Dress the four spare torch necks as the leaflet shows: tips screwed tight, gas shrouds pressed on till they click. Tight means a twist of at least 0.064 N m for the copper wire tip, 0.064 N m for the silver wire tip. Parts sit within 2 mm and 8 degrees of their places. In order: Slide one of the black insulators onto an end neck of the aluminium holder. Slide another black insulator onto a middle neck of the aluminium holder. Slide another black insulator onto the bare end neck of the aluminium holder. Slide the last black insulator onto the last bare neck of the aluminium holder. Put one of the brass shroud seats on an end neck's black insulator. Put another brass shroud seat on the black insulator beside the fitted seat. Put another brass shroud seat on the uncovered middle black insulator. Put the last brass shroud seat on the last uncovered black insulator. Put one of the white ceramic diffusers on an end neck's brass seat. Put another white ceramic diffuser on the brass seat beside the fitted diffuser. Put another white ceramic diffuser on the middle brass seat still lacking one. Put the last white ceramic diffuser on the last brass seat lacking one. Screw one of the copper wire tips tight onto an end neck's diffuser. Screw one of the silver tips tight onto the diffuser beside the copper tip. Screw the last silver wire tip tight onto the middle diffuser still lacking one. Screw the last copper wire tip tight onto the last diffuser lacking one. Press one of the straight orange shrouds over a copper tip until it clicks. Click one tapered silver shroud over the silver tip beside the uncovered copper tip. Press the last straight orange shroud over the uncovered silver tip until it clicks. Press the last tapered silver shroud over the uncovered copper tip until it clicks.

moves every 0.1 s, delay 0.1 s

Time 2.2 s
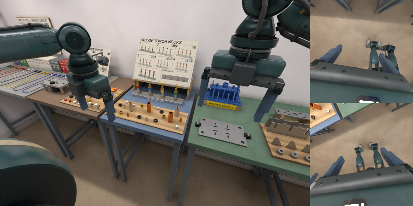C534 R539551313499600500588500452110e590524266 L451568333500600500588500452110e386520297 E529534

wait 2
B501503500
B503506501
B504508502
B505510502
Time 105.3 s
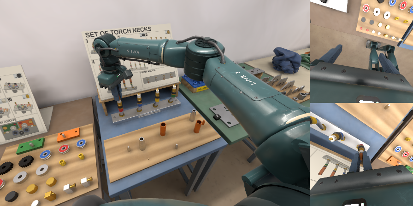C541 R458594360500600499440500420011e526536329 L384565255500600500591500541110e373517181 E476541

R500500499500559500500
R500500499500559500500
R500500499500559500500
R500500499500559500500
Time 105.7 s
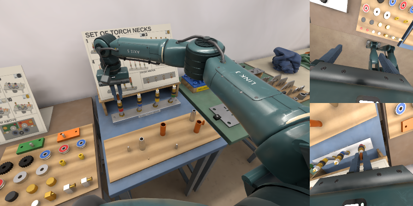C541 R458594361500600499400500497011e526535329 L384565255500600500591500541110e373517181 E476541

R500500499500559500500
R500500499500559500500
R500500500500559500500
R499500500500559500500
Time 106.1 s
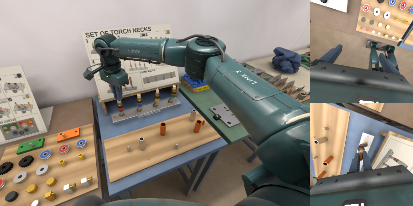C541 R459594360500600500435500576011e526535329 L384565255500600500591500541110e373517181 E476541

R499500500500559500500
R499500500500555500500
R500500500500534500500
R500499500500512500500
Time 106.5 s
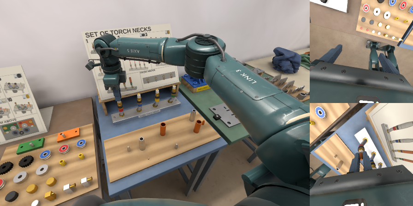C541 R458594360500600500511500599011e526534329 L384565255500600500591500541110e373517181 E476541

hold
hold
R499499500500475500514
R499499500500451500509
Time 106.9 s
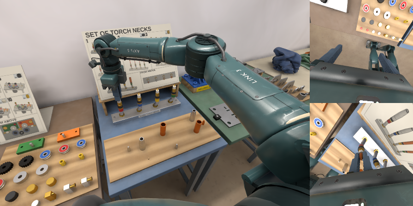C541 R459594360500600499511500599011e526534329 L384565255500600500591500541110e373517181 E476541

R499500500500442500500
R500501501500441500500
R500500500500441500500
R500500500500441500500
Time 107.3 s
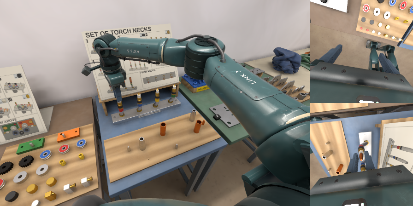C541 R458594361500600499439500579020e526535329 L384565255500600500591500541110e373517181 E476541

R501500500500440500500
R501500500500440500500
R500500500500441500500
R500500500500441500500
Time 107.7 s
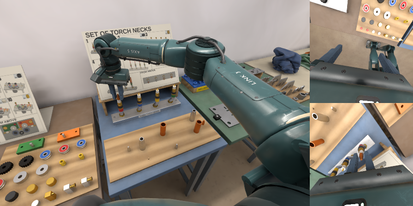C541 R458594361500600499400500491020e526536330 L384565255500600500591500541110e373517181 E476541

R500500499500441500500
R500501499500441500500
R500501500500441500500
R500500500500441500500
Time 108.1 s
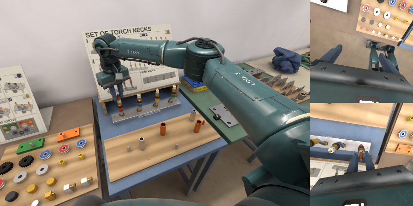C541 R458594360500600499445499417020e526537330 L384565255500600500591500541110e373517181 E476541

R500499500500441500500
R500500500500441500500
R500500500500441500500
R500500500500441500500
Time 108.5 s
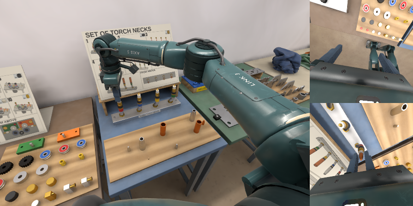C541 R458594360500600499530499405020e526537330 L384565255500600500591500541110e373517181 E476541

R501500500500441500500e502496500
R501500500500440500500
R500499501500441500500
R499500500500445500480
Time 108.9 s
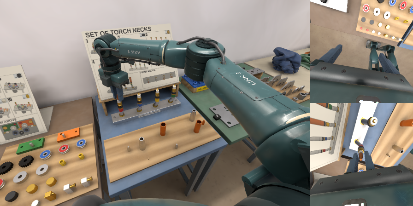C541 R459594360500600500593500464020e527537330 L384565255500600500591500541110e373517181 E476541

R499501500500465500500
hold
hold
R500500500500504500500
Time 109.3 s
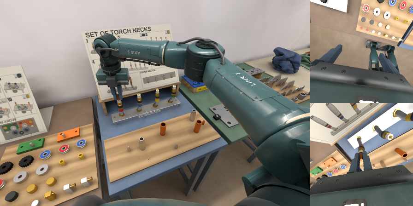C541 R458594360500600500600500505011e527537330 L384565255500600500591500541110e373517181 E476541

R500500500500525500500
R500500500500547500500
R500500500500557500500
R500500500500559500500
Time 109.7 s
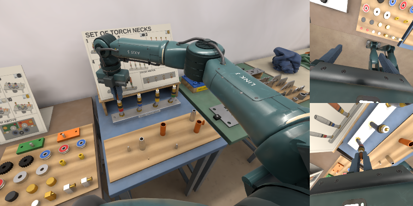C541 R458594360500600500591500459011e526537330 L384565255500600500591500541110e373517181 E476541

R500500500500559500500
R500500500500559500500
R500500500500559500500
R500500500500560500500
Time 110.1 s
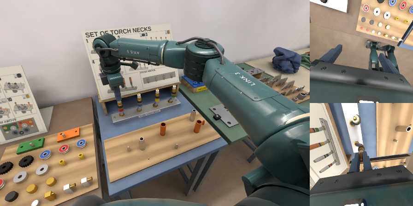C541 R458594360500600499525499403011e526537330 L384565255500600500591500541110e373517181 E476541

R500500500500560500500
R500500499500559500500
R500500499500559500500
R500500499500559500500
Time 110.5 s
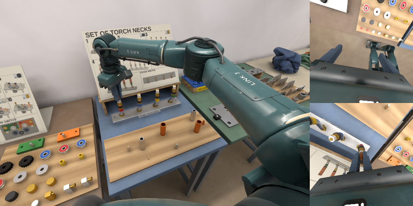C541 R458594360500600499440500420011e526536329 L384565255500600500591500541110e373517181 E476541

R500500499500559500500
R500500500500559500500
R500500500500559500500
R500500500501559500500
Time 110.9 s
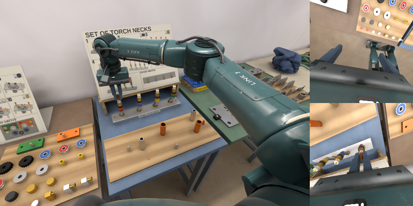C541 R458594361500600499401500486011e526536329 L384565255500600500591500541110e373517181 E476541

R500500500500559500500
R500500500500559500500
R500500500500559500500
R500500500500559500500e501494499
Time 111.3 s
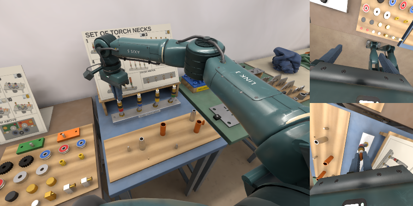C541 R458594361500600499435501576011e526535330 L384565255500600500591500541110e373517181 E476541

R500500500500560500500
R500500500500556500500
R500500500500534500500
R500500500500512500500
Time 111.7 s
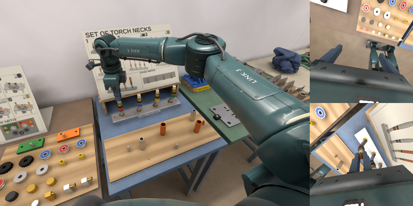C541 R459594360500600499505501600011e526534329 L384565255500600500591500541110e373517181 E476541

hold
hold
R499500500500477500514
R499500500500453500509
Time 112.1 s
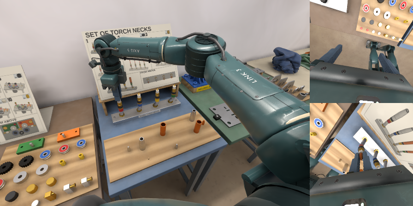C541 R459594360500600499511501599011e526534329 L384565255500600500591500541110e373517181 E476541

R500500500500445500500
R500500500500445500500
R500500500500445500500
R500500500500445500500
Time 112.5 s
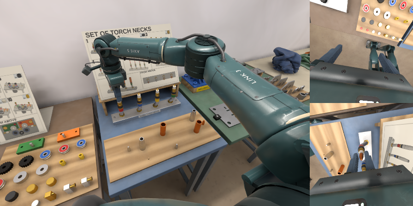C541 R458594360500600499435501576020e526535329 L384565255500600500591500541110e373517181 E476541

R500500500500445500500
R500500500500445500500
R500500500500445500500
R500500500500444500500
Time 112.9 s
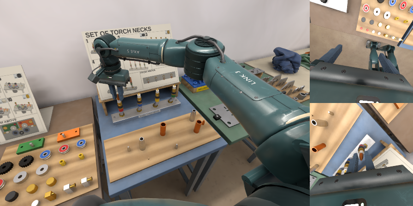C541 R458594360500600499400500503020e526536329 L384565255500600500591500541110e373517181 E476541

R500500500500445500500
R500500500500445500500
R500500500500445500500
R500500500500445500500
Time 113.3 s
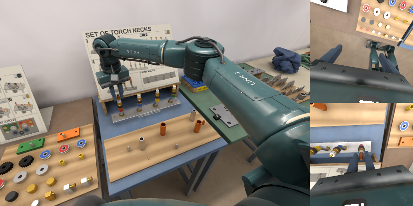C541 R458594360500600499423500436020e526536330 L384565255500600500591500541110e373517181 E476541

R500500500500445500500
R500500500500445500500
R500500500500445500500
R501500500500444500500
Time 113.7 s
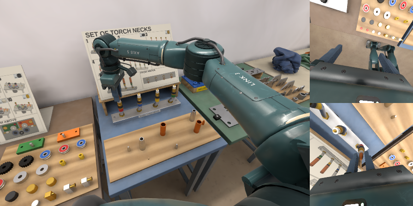C541 R458594360500600500496500400020e526537330 L384565255500600500591500541110e373517181 E476541

R501500500500444500500
R500500500500449500500
R499500500500468500500
hold
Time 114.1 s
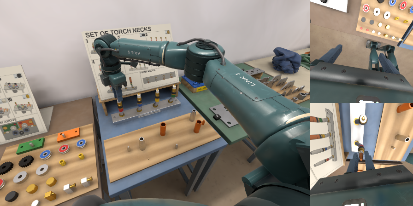C541 R459594360500600500574500433020e527537330 L384565255500600500591500541110e373517181 E476541

R500500500499498500500
R500500500499500500480
hold
hold
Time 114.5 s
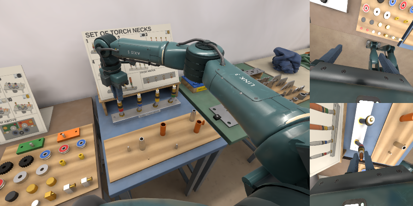C541 R458594361500600499577499436012e526538330 L384565255500600500591500541110e373517181 E476541

hold
R500500500500504500500
R500500499500523500500
R500500499500543500500
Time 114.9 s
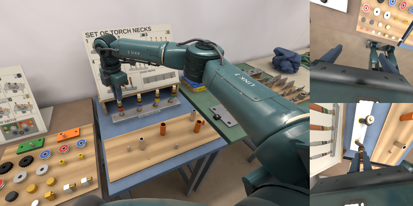C541 R458594361500600499572499431011e526538330 L384565255500600500591500541110e373517181 E476541

R500500499500553500500
R500500499500554500500
R500500500500554500500e498494500
R500500500500555500500
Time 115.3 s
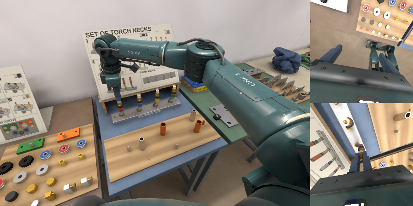C541 R458594360500600499502499400011e526536330 L384565255500600500591500541110e373517181 E476541

R500500500500555500500
R500500500500554500500
R500500500500554500500
R500500500500555500500
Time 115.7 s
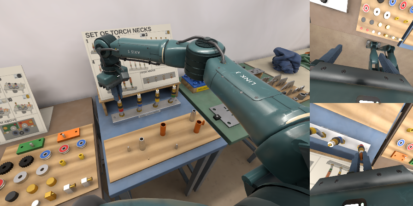C541 R458594360500600499428499430011e526536330 L384565255500600500591500541110e373517181 E476541

R500500500500555500500
R500500500500553500500
R500500500500547500500
R500500500500541500500
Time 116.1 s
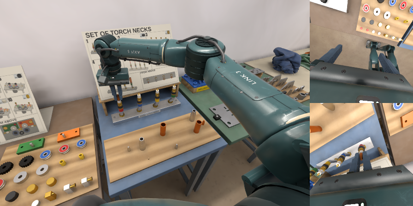C541 R458594360500600500400500503011e526535330 L384565255500600500591500541110e373517181 E476541

R500500500500538500500
R500500500500538500500
R500500500500537500500
R500500500500537500500
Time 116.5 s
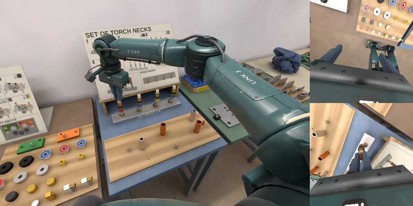C541 R458594360500600500418500558011e526535329 L384565255500600500591500541110e373517181 E476541

R500500500500537500500
R500500500500538500500
R500500500500500500500
hold
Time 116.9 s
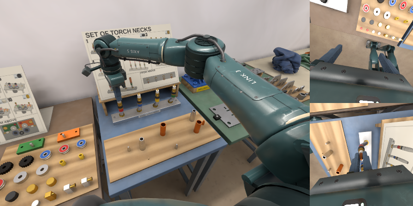C541 R458594360500600500455501589011e526535329 L384565255500600500591500541110e373517181 E476541

hold
hold
hold
R500500500500502500500
R500500500500511500500
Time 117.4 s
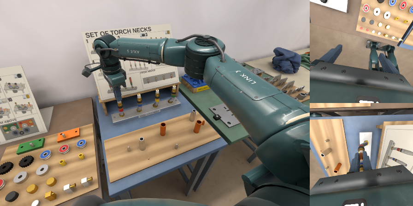C541 R458594360500600500444501583011e526535329 L384565255500600500591500541110e373517181 E476541

R501500501500522500500
R501500501500527500500
R501500501500529500500
R500500500500528500500
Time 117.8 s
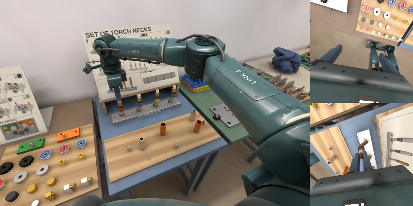C541 R459594361500600499477501597011e526535329 L384565255500600500591500541110e373517181 E476541

R500500500500526500500
R499500501500517500500
hold
hold
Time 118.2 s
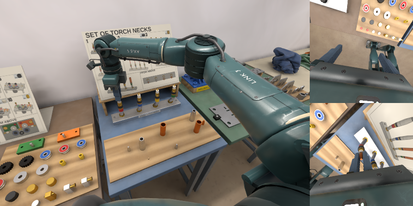C541 R459595361501600499502501600011e526534329 L384565255500600500591500541110e373517181 E476541

R500500501501500501515
R500500501501500501511
hold
hold
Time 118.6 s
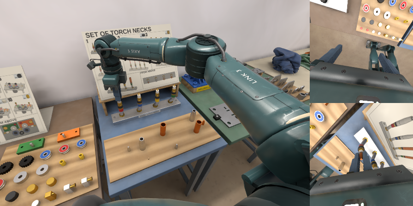C541 R459594361500600499503501600011e527534330 L384565255500600500591500541110e373517181 E476541

hold
hold
R500498499
R500488499
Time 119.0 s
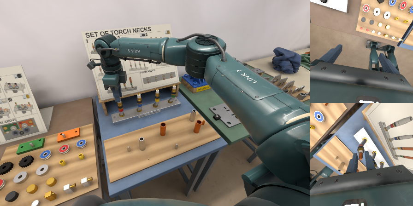C541 R459594361500600500502500600022e527534330 L384565255500600500591500541110e373517181 E476541

R501477497500496500500
R504475486500481500500
R507481475500464499500
R509497470500453499500
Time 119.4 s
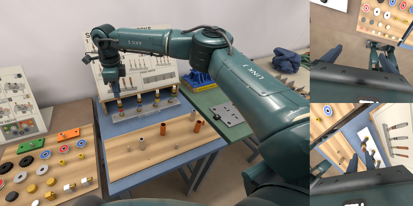C541 R460585355500600500474500597022e531529330 L384565255500600500591500541110e373517181 E476541

R510512470499447500506
R509521472499445500500
R508523474499445500500
R508523475500446499500
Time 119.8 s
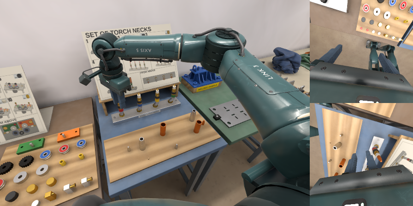C541 R464592342500600499412500547028e538533332 L384565255500600500591500541110e373517181 E476541

R507523477500446499500
R507524477499445500500
R508525477499445500500e507509501
R507526477500445500500
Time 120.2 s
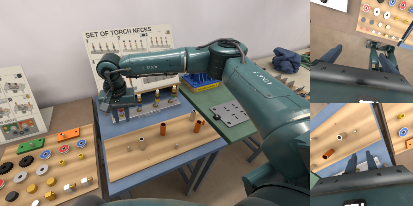C541 R468602332500600499406500467028e542538332 L384565255500600500591500541110e373517181 E476541

R507526477500446500500
R507527477500450500500
R507526480500458500500
R505522485500473500500
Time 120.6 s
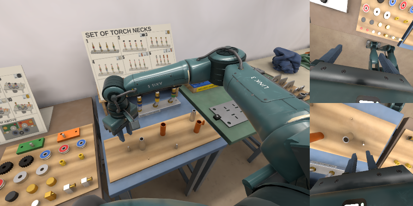C541 R471614322500600500453500412028e543543332 L384565255500600500591500541110e373517181 E476541

R503516490499488500500
R501509495
R500503499500500500500
hold
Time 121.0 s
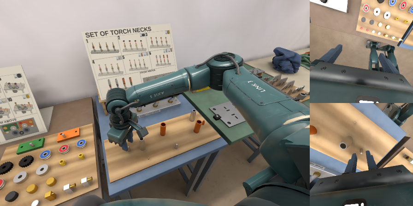C541 R471618319500600499463499407028e543546332 L384565255500600500591500541110e373517181 E476541

R500500500500500500500
R500501500
R500511500
R500521500
R500521500
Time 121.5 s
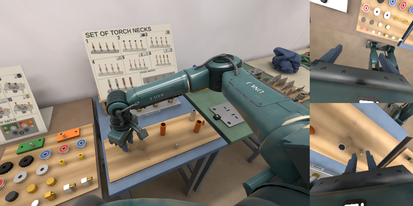C541 R471623319500600499463499407028e542548332 L384565255500600500591500541110e373517181 E476541

R500515501
R500508500
hold
hold
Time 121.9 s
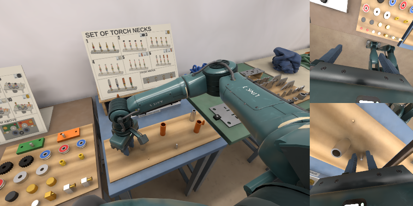C541 R471627319500600499463499407028e542550332 L384565255500600500591500541110e373517181 E476541

R500500500500500500472
hold
hold
hold
hold
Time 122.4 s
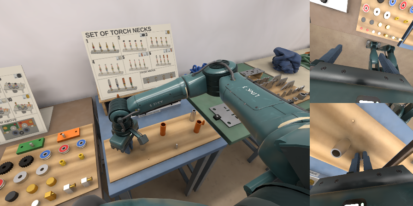C541 R471627319500600499463499407011e542550332 L384565255500600500591500541110e373517181 E476541

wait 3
R500493501
R500485504500499500500
R502478514500494501500
R504474524500486500500
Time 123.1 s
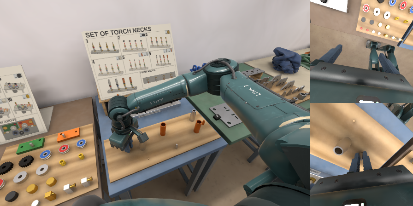C541 R471623321500600499464499407011e544547332 L384565255500600500591500541110e373517181 E476541

R505474528500471500500e509483501
R504476528500456500500e506483501
R504479527500449500500
R504481526500447500500
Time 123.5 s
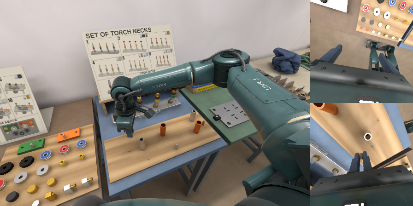C541 R473612333500600499514499401011e547541333 L384565255500600500591500541110e373517181 E476541

R504480525501447500500
R504482524501448500500
R504482524500448500500
R504483524500447500500
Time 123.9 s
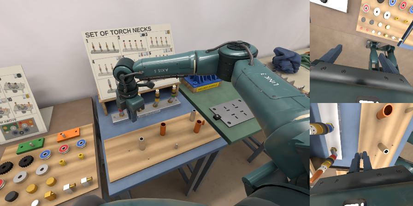C541 R475604344499600499580500440011e549538332 L384565255500600500591500541110e373517181 E476541

R504483524501447500500
R504483525501447499500e496492500
R504482526500447499500e496491499
R504482527500448500500e494494500
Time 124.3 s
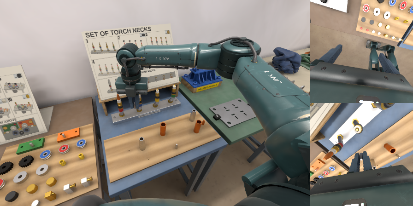C541 R477597355500600500599500516011e548536332 L384566255500600500591500541110e373518181 E476541

R505484527500452500500e493495500
R504487526501459500500
R503494521501474500500
R502499515501488500500
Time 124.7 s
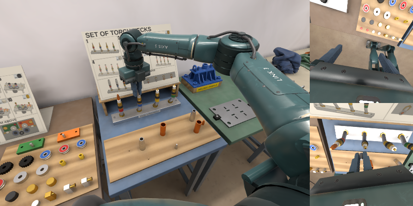C541 R479590366500600499569501573011e545534332 L384565255500600500591500541110e373517181 E476541

R502501508
hold
hold
R500500500
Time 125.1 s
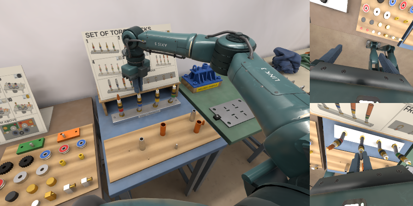C541 R479590369500600500564500576011e544534332 L384565255500600500591500541110e373517181 E476541

hold
R500503500
R500505500
R500506500
R500505500
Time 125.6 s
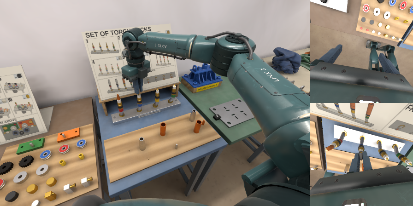C541 R479592369500600500564500576011e544535332 L384565255500600500591500541110e373517181 E476541

R500504500
R500504500499503500500
R500503500499523500500
R500500501500544500500
